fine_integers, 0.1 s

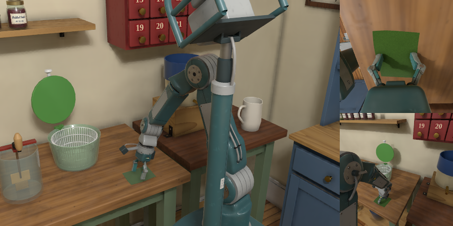R 391 121 7, 2 30 -95, 100 -5 0, 58. Camera -650 763 786, 73 -56 -39, -60 -80 2
39131,12067,671,-21129,-20086,-3236,5829

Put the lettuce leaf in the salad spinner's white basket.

39096,12029,717,-21146,-20077,-3248,5726
